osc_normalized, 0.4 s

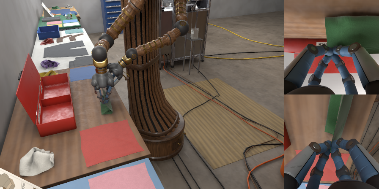R 24 -744 953, -1 -2 -100, 99 14 -2, 0, tips 0 -11 182, 14 0 178, 3 7 182, -11 -2 181. L -122 -587 952, -51 -61 -60, 82 -13 -56, 7, tips 0 15 176, 8 3 173, 0 -11 174, -10 0 173. Base. Camera 726 -1552 1599, -42 75 -51, 88 47 -3

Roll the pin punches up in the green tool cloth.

[-0.092, -0.098, -0.059, 0.072, -0.051, -0.016, 1.00, 0.000, 0.000, 0.000, 0.000, 0.000, 0.000, 0.000, 0.000, 0.000, 0.000, 0.000, 0.000, -0.086, -0.103, -0.051, 0.062, -0.051, -0.001, 1.00, 0.000, 0.000, 0.000, 0.000, 0.000, 0.000, 0.000, 0.000, 0.000, 0.000, 0.000, 0.000, 0.000, 0.000, 0.000]
